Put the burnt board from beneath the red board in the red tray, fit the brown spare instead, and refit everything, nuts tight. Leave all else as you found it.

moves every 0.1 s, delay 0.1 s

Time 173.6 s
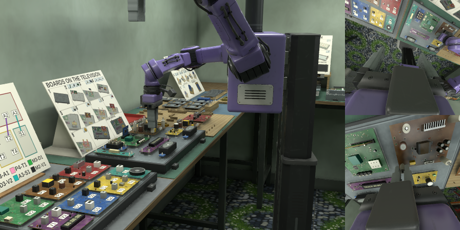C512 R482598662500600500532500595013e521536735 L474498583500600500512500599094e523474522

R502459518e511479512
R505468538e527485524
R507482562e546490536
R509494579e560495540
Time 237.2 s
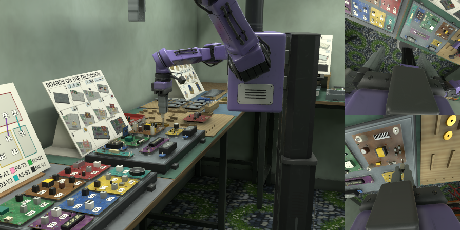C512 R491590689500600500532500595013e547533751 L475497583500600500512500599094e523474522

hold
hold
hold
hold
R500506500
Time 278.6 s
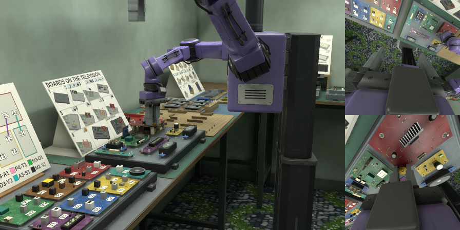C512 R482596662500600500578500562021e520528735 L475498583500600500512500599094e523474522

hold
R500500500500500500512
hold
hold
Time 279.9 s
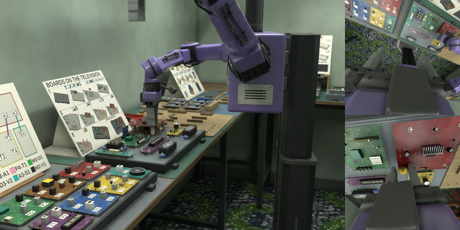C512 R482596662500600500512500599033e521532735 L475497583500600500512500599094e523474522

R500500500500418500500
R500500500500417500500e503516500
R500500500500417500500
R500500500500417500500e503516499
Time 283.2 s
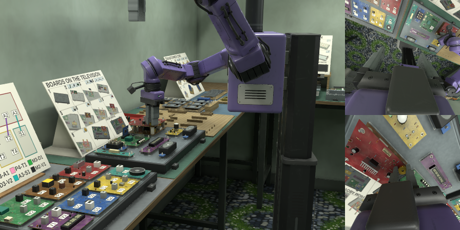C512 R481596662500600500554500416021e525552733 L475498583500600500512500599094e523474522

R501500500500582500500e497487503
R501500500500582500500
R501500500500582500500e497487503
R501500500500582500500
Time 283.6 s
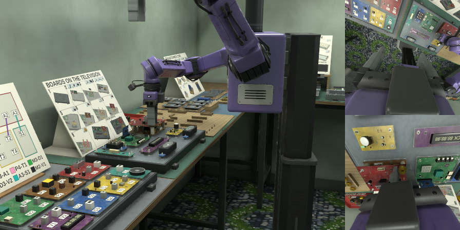C512 R481596662500600500469500405021e524547734 L475498583500600500512500599094e523474522

R501500499500582500500e497487502
R501500499500582500500
R501500499500581500500e497488501
R500500499500581500500
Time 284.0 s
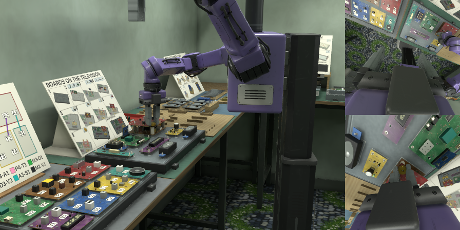C512 R481596662500600500407500464021e523542735 L475497584500600500512500599094e523474522

R500500499500581500500e498488502
R500500499500582500500
R500500499500582500500e498488501
R500500499500582500500
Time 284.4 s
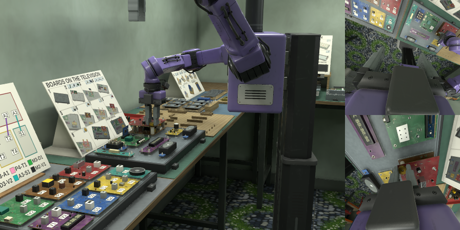C512 R482596662500600500412500548021e522538735 L475497584500600500512500599094e523474522

R500500499500582500500e498489500
R500500499500580500500
R500500500500573500500e498491499
R500500500500562500500
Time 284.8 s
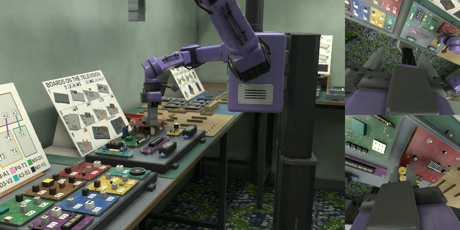C512 R482596662500600500482500598021e521534735 L475497583500600500512500599094e523474522

R500500500500542500500
hold
hold
hold
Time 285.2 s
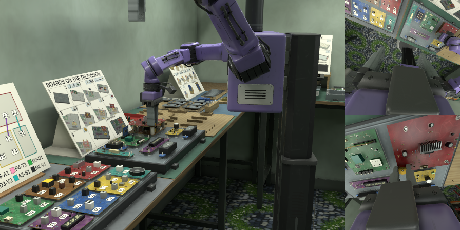C512 R482596662500600500535500594021e521531735 L475498583500600500512500599094e523474522

hold
hold
R500500500500502500515
hold
hold
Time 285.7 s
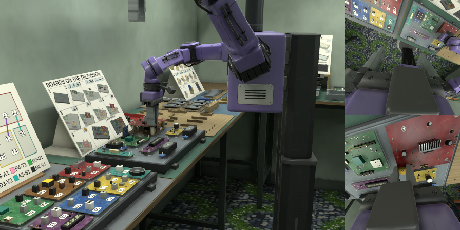C512 R482596662500600500537500593030e521531735 L475497583500600500512500599094e523474522

hold
R500496500
R500487500
R498478508
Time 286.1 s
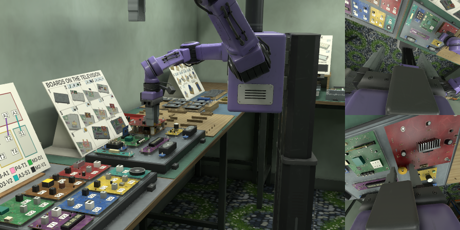C512 R482596662500600500538500593036e521531735 L475498583500600500512500599094e523474522

R496472523500499500500e515487515
R492475544e528491525
R489483566500498500500e540498531
R486492582e547499533
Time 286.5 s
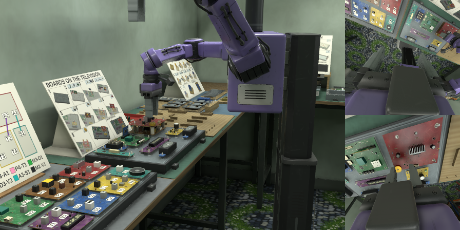C512 R480588669500600500537500593036e524527739 L475498583500600500512500599094e523474522

R485498590500498500500e549501530
R484500593e547502525
R484500593501498500500
R484500593501498500500
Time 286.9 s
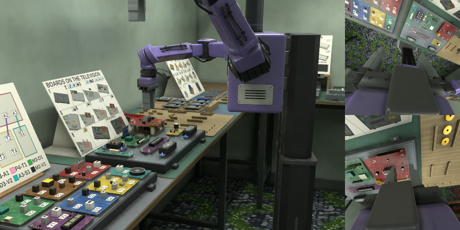C512 R475587697500600499535501593036e539528749 L475498584500600500512500599094e523474522

R484500593501498500500
R485505589501498500497
R486516581
R490531563501499500500e506510501
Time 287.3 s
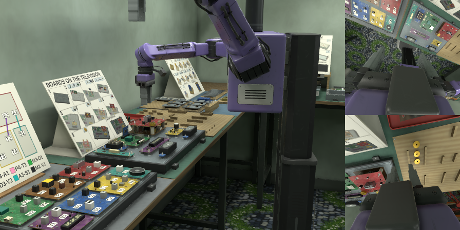C512 R471587725500600499533501594033e549527753 L475497583500600500512500599094e523474522

R493545540
R497548519
R498543506
R499531500
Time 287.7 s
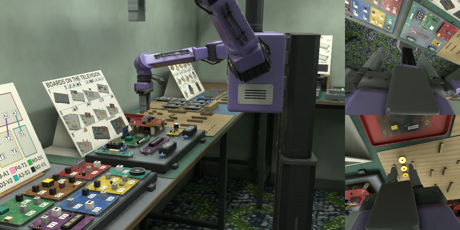C512 R469600739501600500533500594033e550530753 L475498584500600500512500599094e523474522

hold
R500508500
hold
hold
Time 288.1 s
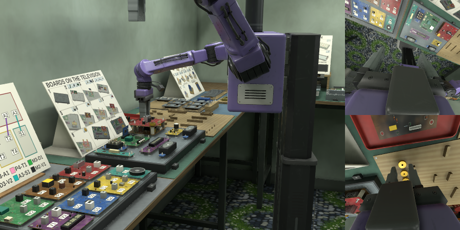C512 R468606739500600500533500594033e549532752 L475498583500600500512500599094e523474522

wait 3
R500507499
R500515500
R500521500
R499522500
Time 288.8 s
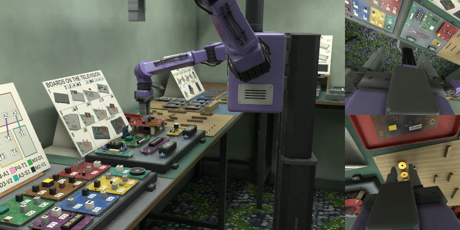C512 R469608739500600500533500595033e549532752 L475497583500600500512500599094e523474522

R499516500
R500509500500499500467
R500503500
hold
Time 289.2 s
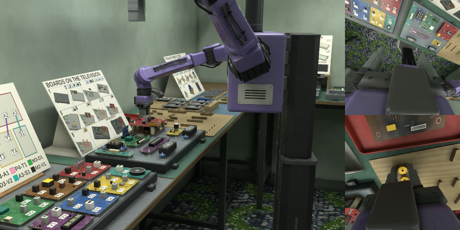C512 R468613739500600500533500595032e548534752 L475498583500600500512500599094e523474522

hold
R500498500
R500491500
R500480500
R500463500
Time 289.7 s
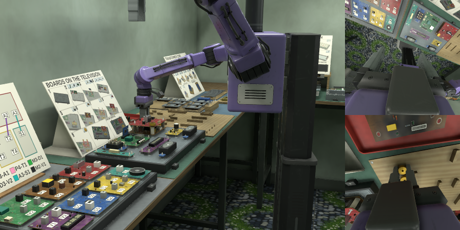C512 R468613739500600500532500595021e548534752 L475498583500600500512500599094e523474522

R500449499e510489504
R500441498500498500500
R501441496500492500500
R501453490500476499500
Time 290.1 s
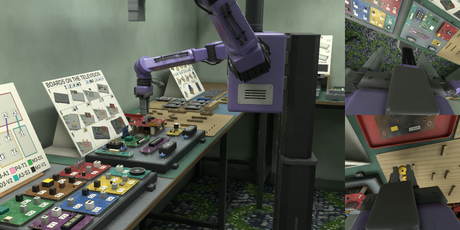C512 R468600739500600500532500595021e550530753 L475498583500600500512500599094e523474522

R501467482500459499500
R502483475500442499500
R502492470500432500500e495503498
R502497467500426500500e495506498
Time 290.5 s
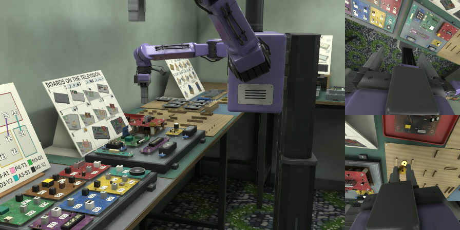C512 R469587734500600500497500600021e550528753 L475498583500600500512500599094e523474522

R502499466500424500500e492507497
R502500466500423500500e492505497
R502500467500423500500e490506496
R502500467500424500500e490505496
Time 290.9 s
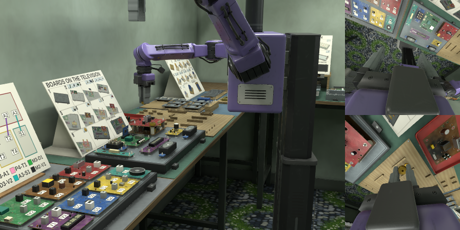C512 R469587724500600500426500567021e548529752 L475497583500600500512500599094e523474522

R502500466500424500500e489508495
R502500466500424500500
R503500466500423500500
R503500467500423500500
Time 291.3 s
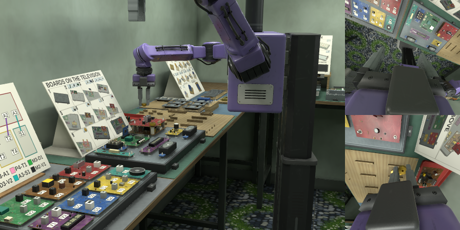C512 R470587714500600500400500491021e545531751 L475497583500600500512500599094e523474522

R502499467500423500500e486508493
R502500467500424500500e484511491
R502501468500428500500e485513491
R502507475500442500500e488511492
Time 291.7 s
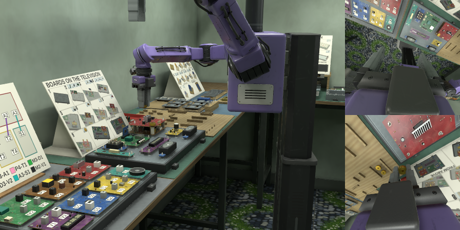C512 R470587703500600500440500420021e541534749 L475498583500600500512500599094e523474522

R501511482500459500500e492511494
R501511490499477500500
hold
hold
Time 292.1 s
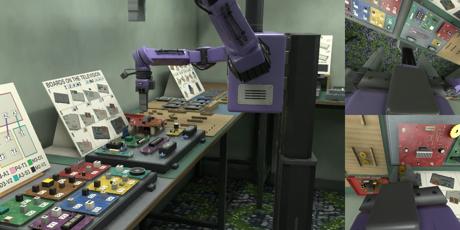C512 R471589696500600500489500401021e538537747 L475498583500600500512500599094e523474522

R500501500500499500500
R500500500
hold
hold
R500504500
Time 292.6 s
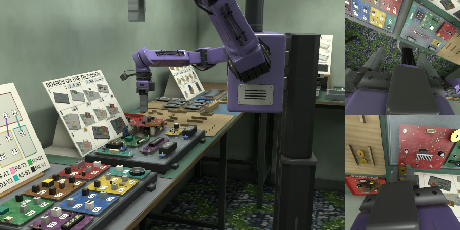C512 R471590696500600500493500400021e538538747 L475498583500600500512500599094e523474522

R500508501
R500512501
R500512501
R500511500
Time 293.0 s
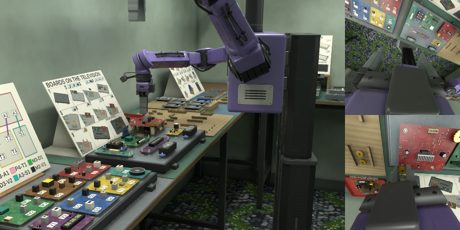C512 R471592696500600500493500400021e538538747 L475498583500600500512500599094e523474522

R500510500
R500507500
hold
hold
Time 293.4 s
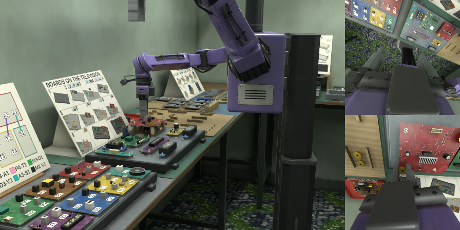C512 R471595696500600500493500400021e538539746 L475498583500600500512500599094e523474522

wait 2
R500501500500515500500
R500501500500532500500e500499500
R500501500500553500500
R500501500500567500500
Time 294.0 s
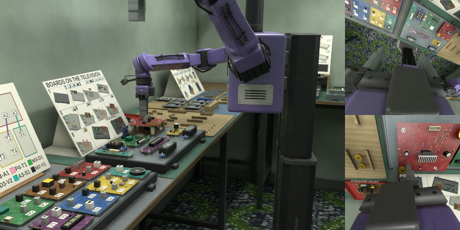C512 R471595696500600500481500402021e538539747 L475497583500600500512500599094e523474522

R501501500500575500500e500495501
R501501499500579500500
R501501499500580500500
R501501499500581500500e498493500
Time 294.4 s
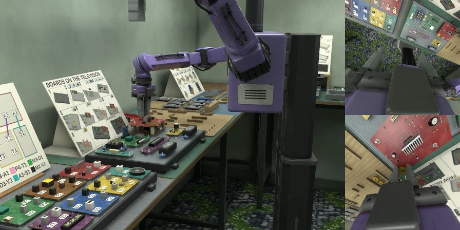C512 R471595696500600500420500440021e538537747 L475498583500600500512500599094e523474522

R501501499500581500500
R501501499500581500500e499496500
R500501499500581500500
R500501499500581500500
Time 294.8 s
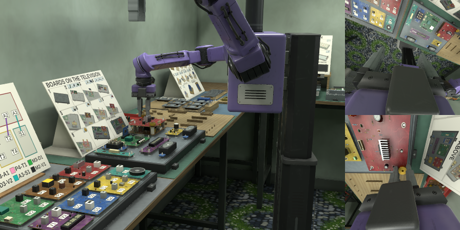C512 R471595696500600500403500523021e537535747 L475498584500600500512500599094e523474522

R500501498499581500500e497493499
R500501498499581500500
R500501498500581500500e499495500
R500501498500581500500
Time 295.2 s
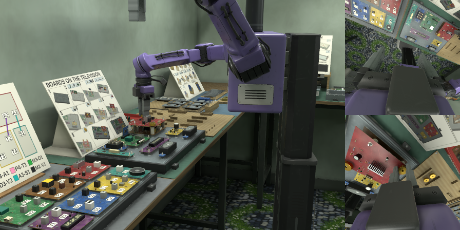C512 R471595696500600500455500590021e537532747 L475497584500600500512500599094e523474522

R500501499500581500500
R499501499500581500500e499495500
R499501499500581500500
R499501499500579501500
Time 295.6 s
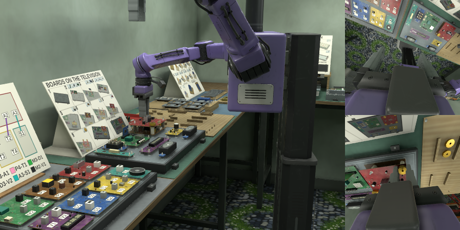C512 R471595696500600500540500592021e536530747 L475497584500600500512500599094e523474522

R499501499500572501500e498494499
R499501499500560501500
R499501499500541500500
hold
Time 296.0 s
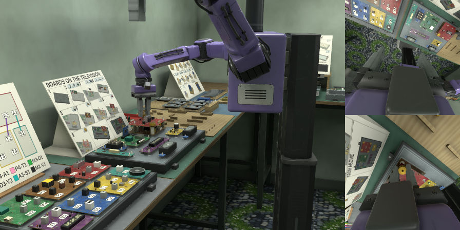C512 R471595696500600500594500535021e536528747 L475497583500600500512500599094e523474522

hold
hold
hold
hold
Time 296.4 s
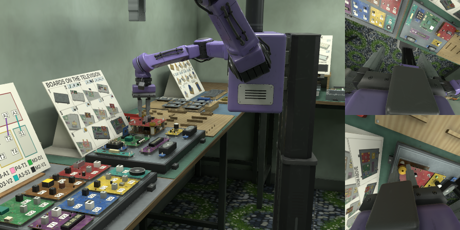C512 R471595696500600500599500516021e536527747 L475497583500600500512500599094e523474522

R499501499500499500512
hold
hold
R500500500
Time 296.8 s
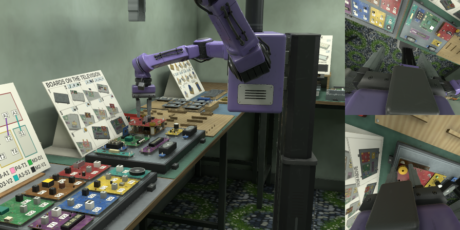C512 R470596696500600500599500517033e536527747 L475498583500600500512500599094e523474522

R501500500500492500500
R501500500500477500500
R500500500500457500500e502505501
R500500500500439500500
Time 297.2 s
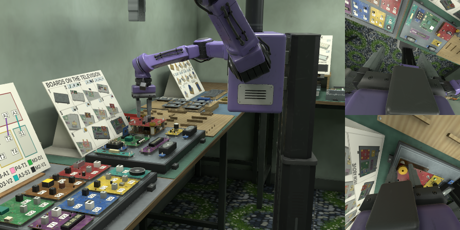C512 R471596696500600500596500528033e536527747 L475497583500600500512500599094e523474522

R500500500500427500500e504509502
R500499501500421500500
R500500500500418500500e503510501
R500499500500417500500
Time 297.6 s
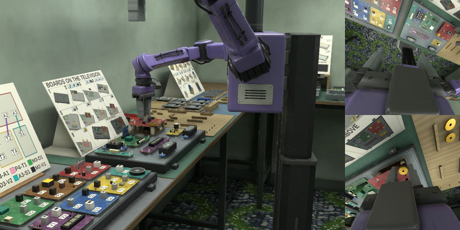C512 R470596696500600500549500587033e536530747 L475497583500600500512500599094e523474522

R500500500500417500500
R500500500500417500500e500508499
R500500500500417500500
R501500500500417500500e502510500
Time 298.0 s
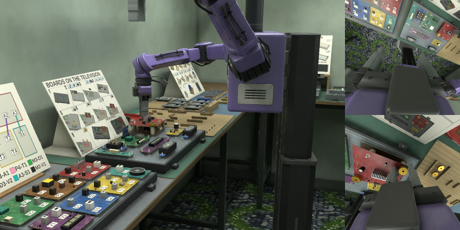C512 R470596696500600500463500593033e537532747 L475498583500600500512500599094e523474522

R500499500500417500500
R500500500500417500500e501510499
R500500500500417500500
R500500500500417500500
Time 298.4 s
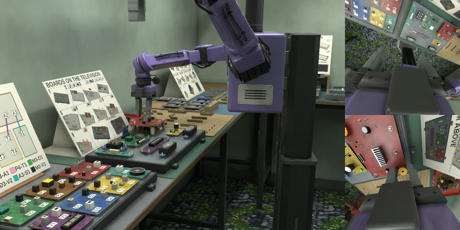C512 R471596696500600500404500529033e537534747 L475497583500600500512500599094e523474522

R500500500500417500500e501509499
R500499501500417500500
R501500500500417500500
R500500500500417501500e501508499
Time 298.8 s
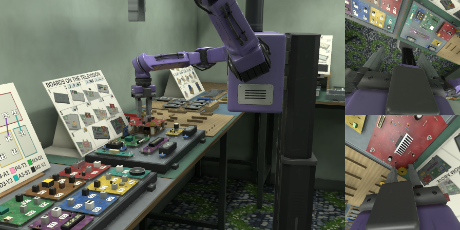C512 R470595696500600500418500443033e537537747 L475498583500600500512500599094e523474522

R500500500500417501500
R500500500500417501500e502510499
R500500500500417500500
R500500500500417500500e501510498
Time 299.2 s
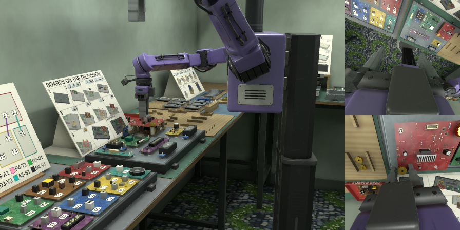C512 R471595696500600500493500400033e538539746 L475498583500600500512500599094e523474522

R500500500500422500500
R500500500500431500500
R500499500500448500500e501506499
R501500500500469500500
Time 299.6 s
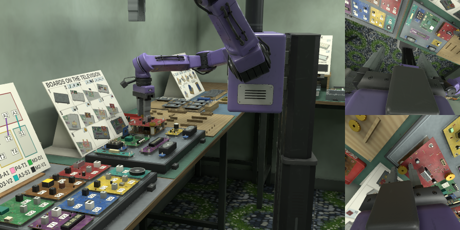C512 R470595696500600500569500427033e538541746 L475498583500600500512500599094e523474522

R500500500500486500467
R500500500
R500500500500499500500
hold
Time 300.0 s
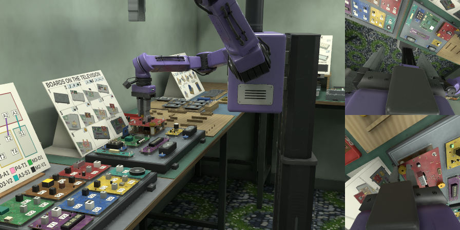C512 R471595696500600500581500442021e538543746 L475498583500600500512500599094e523474522

R500500500500508500500
R500500500500523500500
R500500500500543500500e500496501
R500500500500561500500
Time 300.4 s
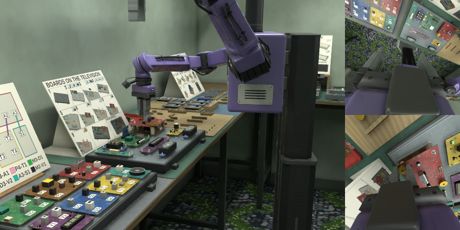C512 R470595696500600500574500432021e538542746 L475498583500600500512500599094e523474522

R501500500500573500500e499494501
R501500500500580500500
R501500499500582500500e499493501
R501500499500583500500
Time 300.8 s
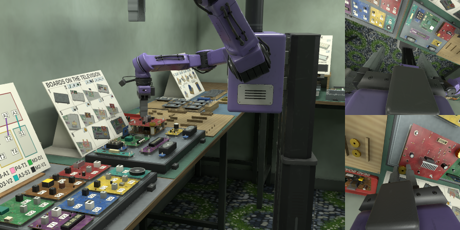C512 R470595696500600500506500400021e538540746 L474498583500600500512500599094e523474522

R501500499500583500500e499493501
R501500499500583500500
R501500499500583500500e498494500
R501500499500583500500
